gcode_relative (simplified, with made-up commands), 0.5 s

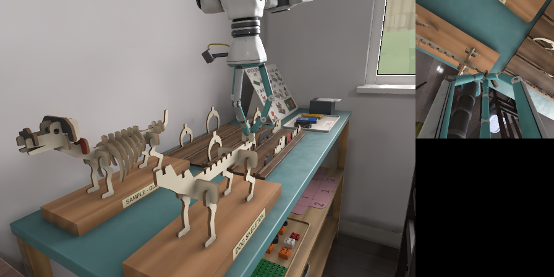R 412 -165 170, -2 -1 -100, -49 -87 2, 2, tips 0 -8 199, 5 5 199, -5 5 199. Base. Camera 471 459 342, 6 -95 -29, -100 -4 -5

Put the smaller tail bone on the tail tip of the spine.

G91 G1 X-2.3 Y-24.8 Z36.0 A0.0 B0.1 C-2.5 S8.8
M100 (thumb) 0.0 -13.3 4.1
M100 (index) 7.0 8.6 2.5
M100 (middle) -6.9 8.2 2.4
